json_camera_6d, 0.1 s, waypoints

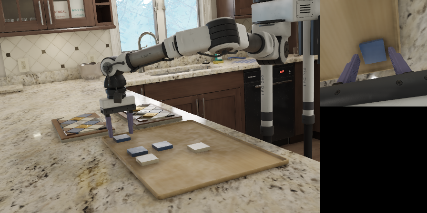R -133 87 1159, 9 97 21, -92 16 -37, 60. Base. Camera 348, -9 -97 -21
{"arm": {"position": [-0.133, 0.087, 1.159], "rotation": [0.394, 0.161, -0.905, -0.915, 0.162, -0.369], "gripper": 0.060}, "base": [0.000, 0.000, 0.000]}

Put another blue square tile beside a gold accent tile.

{"arm": {"position": [-0.133, 0.093, 1.161], "rotation": [0.393, 0.162, -0.905, -0.915, 0.162, -0.369], "gripper": 0.060}, "base": [0.000, 0.000, 0.000]}
